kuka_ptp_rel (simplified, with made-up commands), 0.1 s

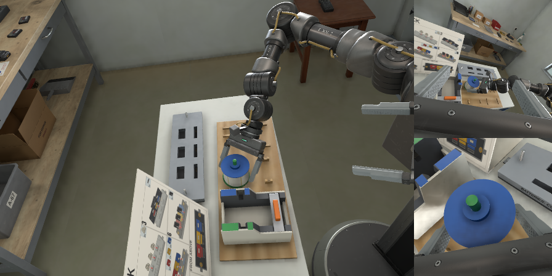R joints 76 84 -100 126 -23 -17 -95, 476 -379 912, 61 36 -71, 50 -86 0, 102. L joints 168 3 -114 144 -22 -40 25, 349 -91 1288, 59 -75 -29, -68 -66 31, 110. Torso joints 731. Camera 704 133 1738, -19 -63 -75, -90 42 -13

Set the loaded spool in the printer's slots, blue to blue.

R: PTP_REL {A1 -0.09, A2 -0.12, A3 -0.04, A4 -0.07, A5 0.12, A6 -0.06, A7 -0.04}
L: PTP_REL {A1 -0.05, A2 0.01, A3 -0.01, A4 -0.03, A5 0.00, A6 0.01, A7 -0.05}
